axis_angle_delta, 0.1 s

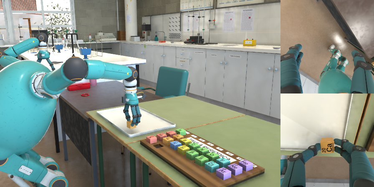R 412 -461 817, 1 0 -100, 5 -100 0, 31, tips 0 -24 145, 12 24 146, -12 24 146. L 221 462 979, -1 1 -100, 69 -72 -1, 126, tips 0 75 145, 12 -74 147, -12 -74 147. Base. Camera -196 -1556 1251, 50 83 -23, 85 -52 -2

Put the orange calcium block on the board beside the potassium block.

right position: -0.1 -0.3 2.0; rotation: 0.00 0.00 -1.00 1.0; gripper: 1.6; thumb: 0.0 0.4 -0.1; index: 0.0 -0.3 -0.1; middle: 0.0 -0.3 -0.1
left position: 0.0 0.0 0.0
base: 0.0 0.0 0.0
